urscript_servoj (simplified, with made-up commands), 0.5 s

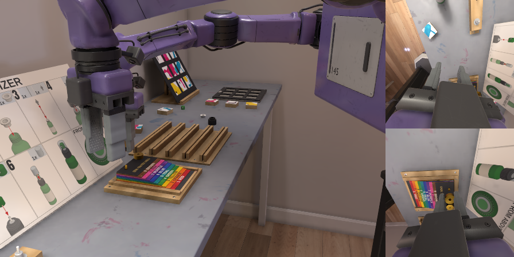R joints 92 11 80 55 -52 -100 0, 624 -69 962, 0 0 -100, 96 -29 0, 22. L joints 119 21 47 63 -23 -93 98, 629 201 1062, 0 0 -100, 69 -72 0, 42. Torso joints 790. Base. Camera 553 752 1273, -11 -94 -32, -99 11 -1
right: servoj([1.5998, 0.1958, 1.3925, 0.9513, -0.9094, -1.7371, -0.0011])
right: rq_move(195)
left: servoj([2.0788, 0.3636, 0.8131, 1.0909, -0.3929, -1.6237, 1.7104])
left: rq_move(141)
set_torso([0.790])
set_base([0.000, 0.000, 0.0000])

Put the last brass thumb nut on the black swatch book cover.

right: servoj([1.5748, 0.2018, 1.4099, 0.9621, -0.9412, -1.7297, 0.0043])
right: rq_move(222)
left: servoj([2.0803, 0.3636, 0.8134, 1.0905, -0.3915, -1.6259, 1.7110])
set_torso([0.789])
set_base([0.000, 0.000, 0.0002])
